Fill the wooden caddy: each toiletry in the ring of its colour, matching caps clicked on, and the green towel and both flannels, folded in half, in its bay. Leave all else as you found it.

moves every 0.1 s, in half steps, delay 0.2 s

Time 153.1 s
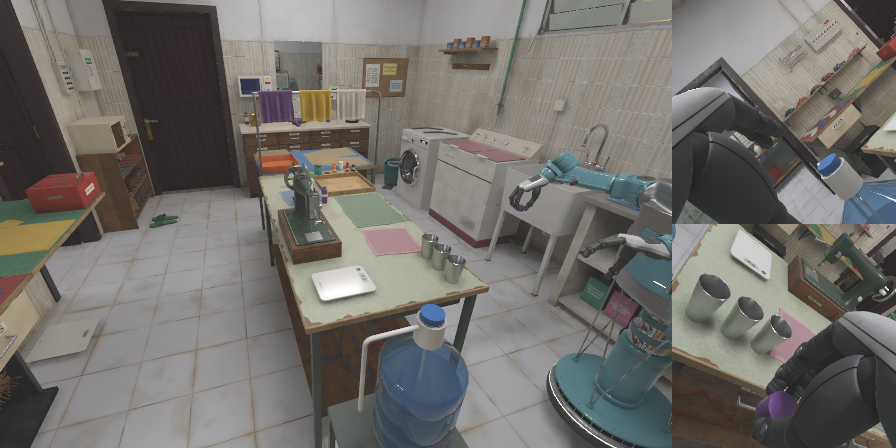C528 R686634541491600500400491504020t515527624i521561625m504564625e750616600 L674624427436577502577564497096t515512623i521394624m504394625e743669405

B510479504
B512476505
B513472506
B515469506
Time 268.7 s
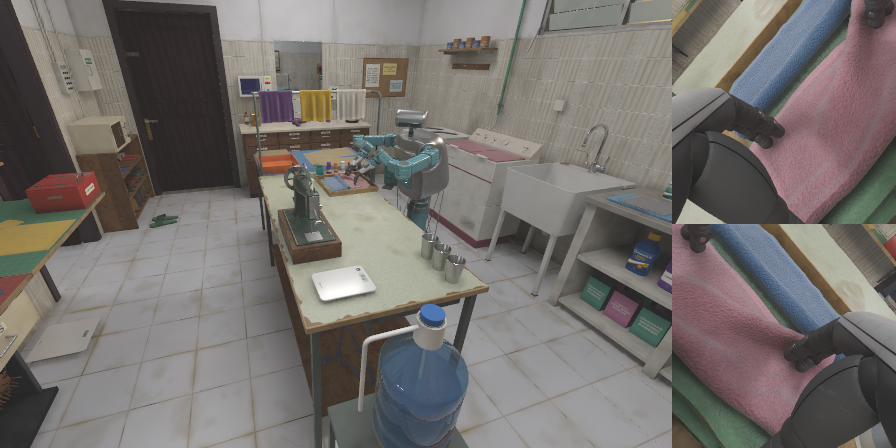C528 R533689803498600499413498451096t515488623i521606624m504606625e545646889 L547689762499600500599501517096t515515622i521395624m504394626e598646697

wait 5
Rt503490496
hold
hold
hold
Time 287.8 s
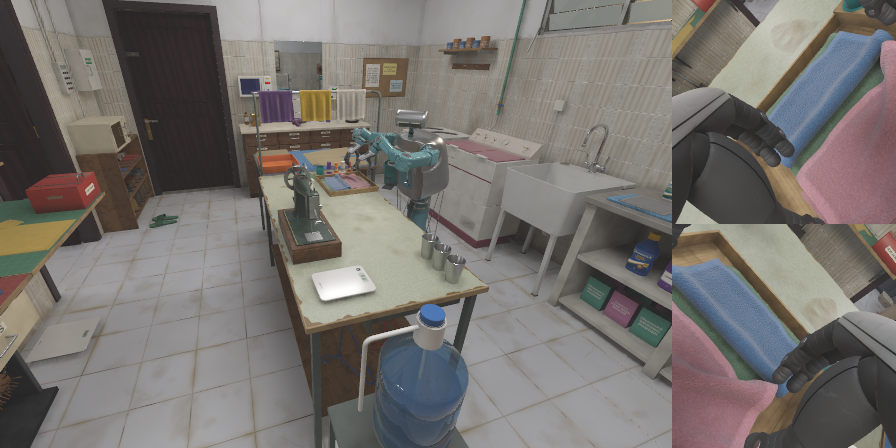C528 R528667801500600499412500453047t516515624i521575625m505579625e543634885 L545667761499600500599501514056t515491625i521421626m504419626e598634697

R496518499t500504500i500495500m500495500 L498518500t500496500i500506500m500505500
R496518499t500504500i500495500m500495500 L498518500t500495500i500506500m500505500
R496520497t500504500i500495500m500495500 L498520500t500495500i500506500m500505500
R496520499t500504500i500495500m500495500 L500520500t500495500i500506500m500505500
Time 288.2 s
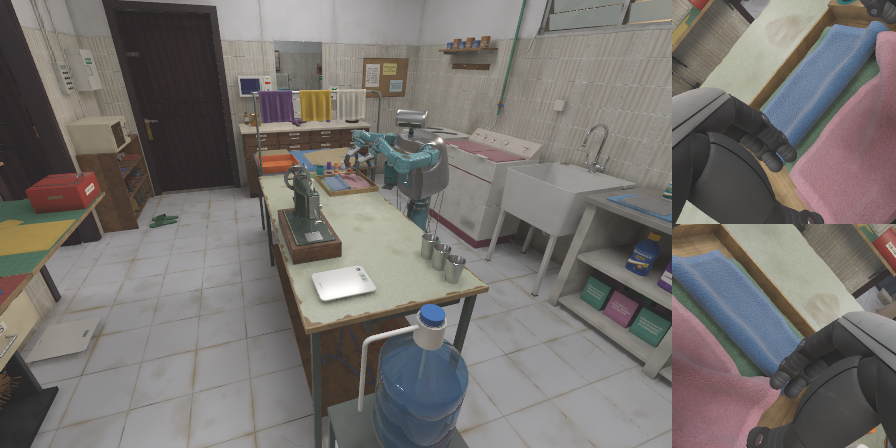C528 R527671801500600500411500454036t516520624i521569625m505572625e543636884 L545671761500600500599500513045t515487625i521427626m504425626e598636697

R496518499t499504500i500495500m500495500 L500518500t500495500i500506500m500505500
R498518500t499504500i500495500m499495500 L500518500t500494500i500506500m500505500
R498520500t500504500i500495500m499495500 L498518500t500494500i500506500m500505500
R498520500t500504500i500495500m500495500 L500520500t500494500i500506500m500505500
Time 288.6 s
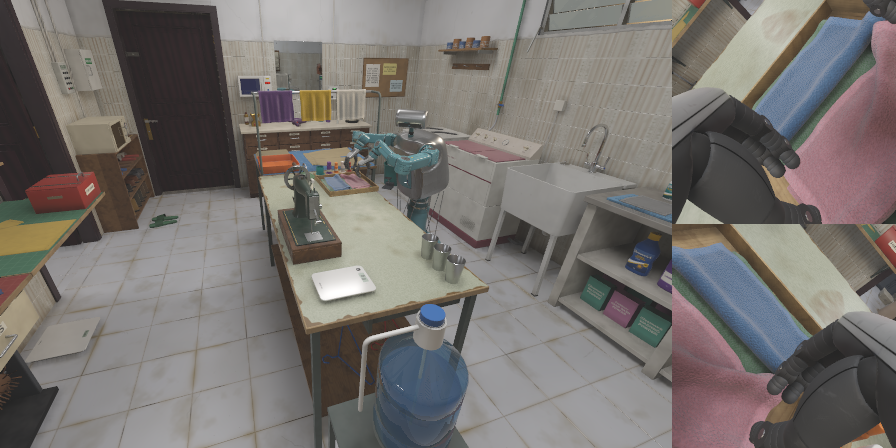C528 R527675801500600500411500454025t515524624i521563625m505566625e543638885 L545675761500600500599500513033t515481625i521435626m504431626e598639697

R498518500t500504500i500495500m500495500 L500520500t500494500i500506500m500505500
R498518500t500505500i500494500m500495500 L500518500t500494500i500506500m500506500
R498520500t500505500i500494500m500495500 L500518500t500494500i500507500m500506500
R498520500t500505500i500495500m500495500 L500518500t500494500i500506500m500506500
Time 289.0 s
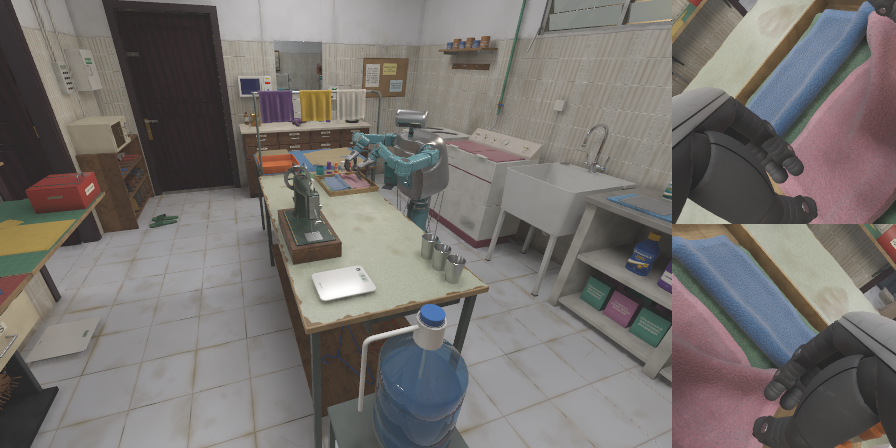C528 R526679800500600500411500454015t515529624i521557626m504560625e543641885 L545680761500600500599500513019t515474625i521442626m504437626e598641696

R498520500t500505500m500495500 L500518500t500494499m500506499e502502498
R498520500t500505500m500495500 L500518500t500494500m500506500
R498518500t500505500 L498518500t500494500m500505500
R498518500t500505500 L498520500t500495500
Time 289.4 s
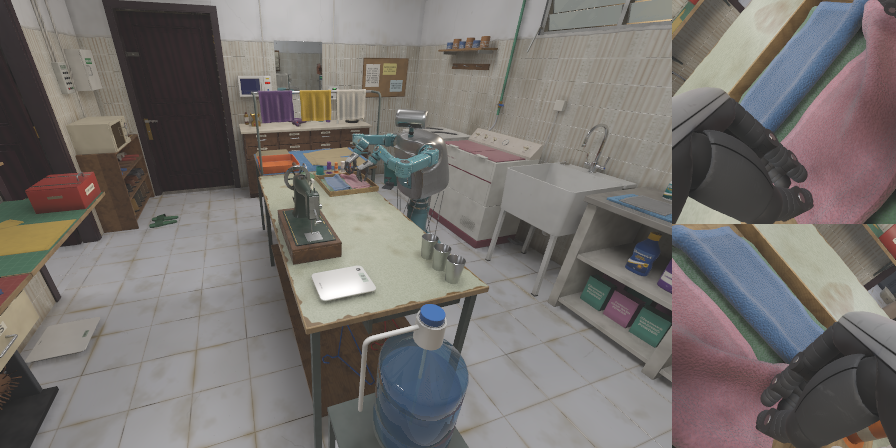C528 R526684800500600500411500454002t515536624i521551626m504553625e543643885 L545684761500600500599500513003t515466624i521450626m504446625e598643696

R498520500t500505500 L500520500t500494500
R500518500t500503499i500497499m500499500 L502518500t500496499i500501499m500501499
R500514500t501511496i499492497m500496498e500500500 L500512500t501488496i499507497m500504498
R500508498t501514495i499487495m501494498 L500508500t501494498i500504498m500503499
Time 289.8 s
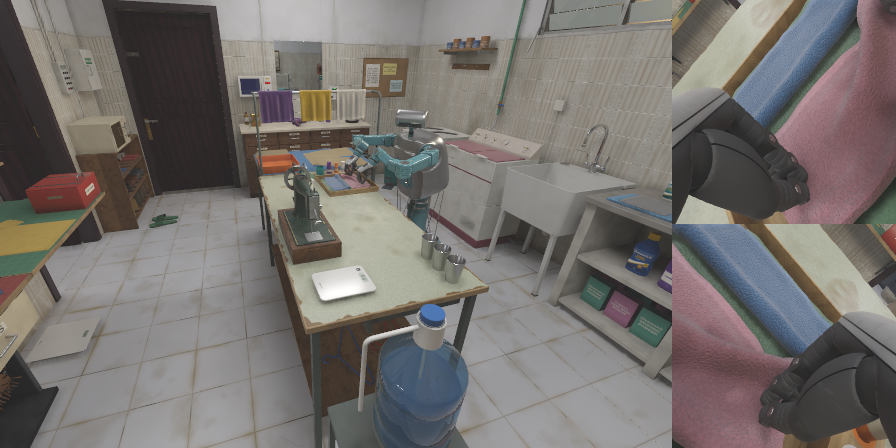C528 R525688800500600500411500454000t515540625i521551626m504551625e544645885 L544688761500600500599500513000t515462625i521450626m505450626e599645696

Rt503521491i498482492m501492496 Lt502485495i499510496m500505498
R500502500t504526487i497479489m501492495 Lt504476489i498516492m500507496
Rt504526487m500492495 Lt504471486i497519490m501509495
hold
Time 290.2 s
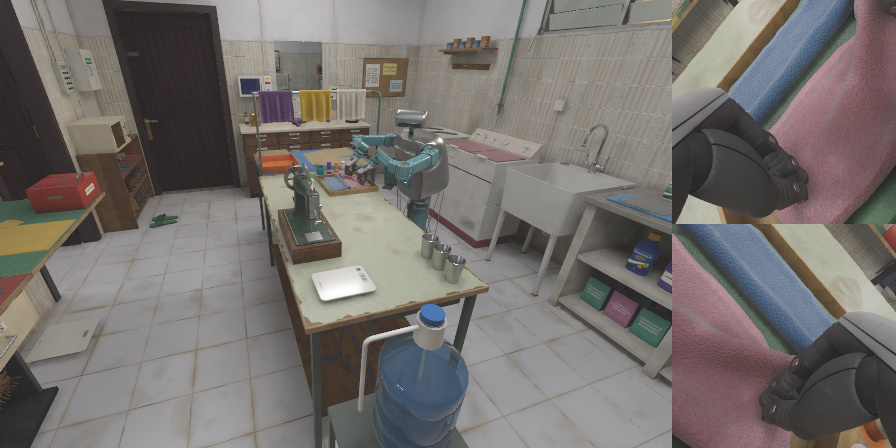C528 R525690800500600500411500454000t514542624i522548625m505548624e543645885 L545690761500600500599500513000t514461625i521453625m504452624e599646696

hold
Ri497481490
Rm502493497
hold
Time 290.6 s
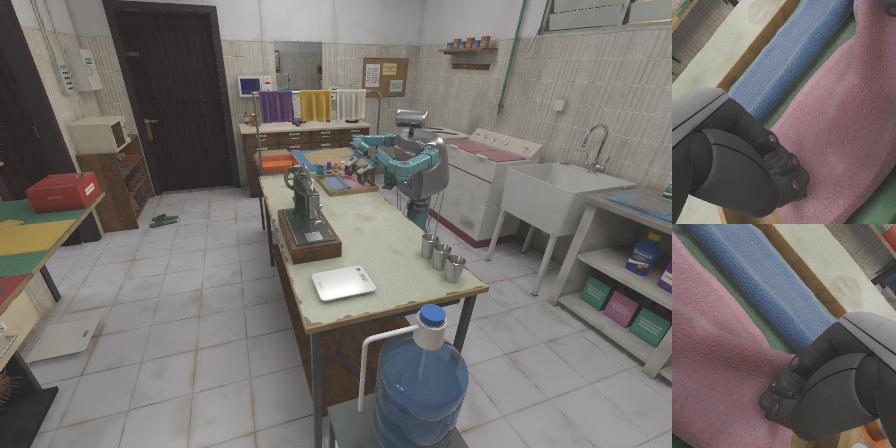C528 R525690800500600500411500454000t513545623i521548625m503546624e544645885 L545690761500600500599500513000t515459624i522453624m507453624e599646696

hold
L500502500
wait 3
R502502500 L500502500
R504502503 L502502500
R506500503 L504502501
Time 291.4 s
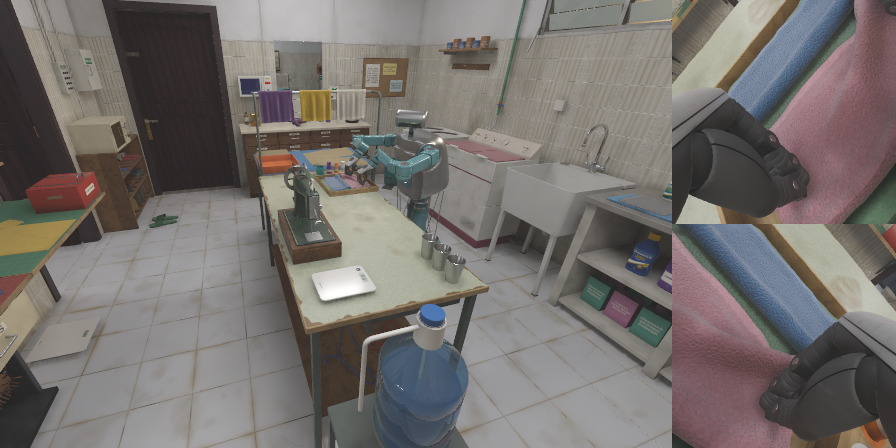C528 R525690800500600500411500454000t513545623i521548625m503546624e544645885 L545690761500600500599500513000t515459624i522453624m507453624e599646696

R508500503
R508500501 L504502501
R508502501
R508502501 L504502501
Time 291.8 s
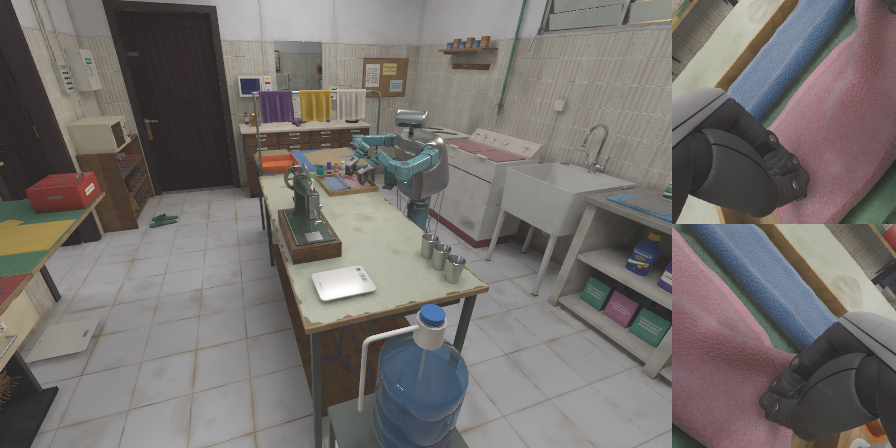C528 R527690801500600500411500454000t513545623i521548625m503546624e544646886 L545690761500600500599500513000t515459624i522453624m507453624e599647696

R506502503
R506502503 L504502501
R508502503
R508502503 L504500503
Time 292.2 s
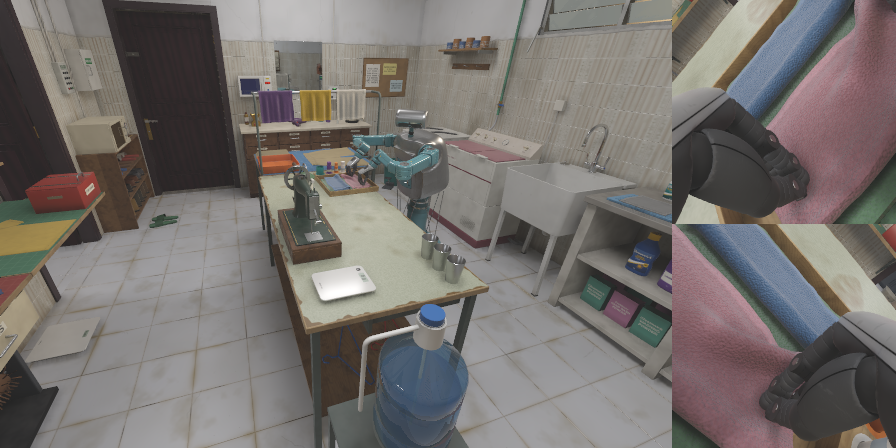C528 R528690801500600500411500454000t513545623i521548625m503546624e544646886 L546690761500600500599500513000t515458624i522453624m507453624e599647696

R506502503 L504500503
R504502501
L502502500
R502500500
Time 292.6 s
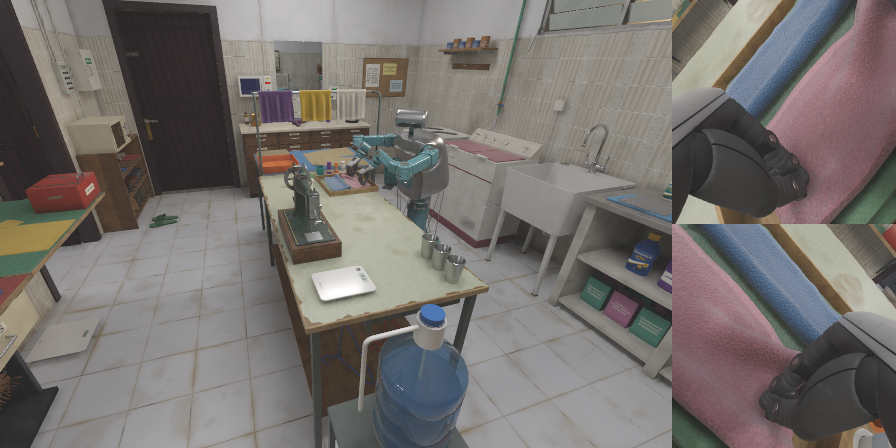C528 R529691802500600500411500454000t513545623i521548625m503546624e544646887 L546691761500600500599500513000t515458624i522453624m507453624e599647696

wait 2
R502500500 L502500500
R504500501 L504498501
R506498501 L504498501
R506498503 L504500501
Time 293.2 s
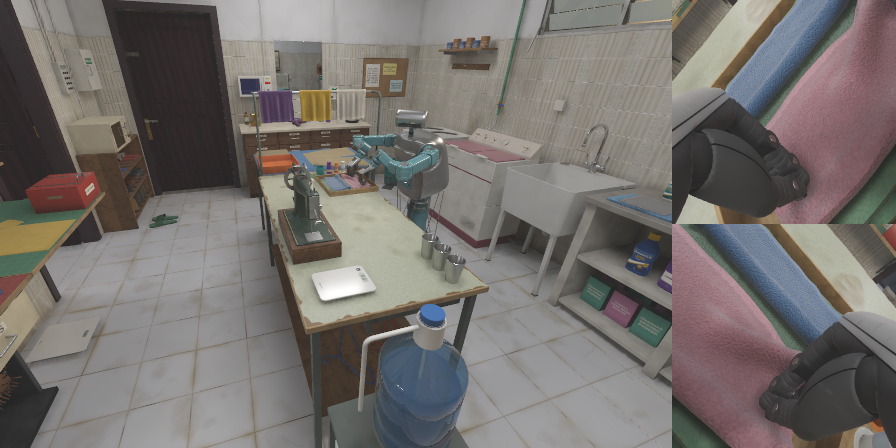C528 R530691802500600500411500454000t513545623i521548625m503546624e544646887 L547691761500600500599500513000t515458624i522453624m507453624e599647696

R506500503 L504500501
L504500503
R504500501 L504500503
R506500501 L504500501
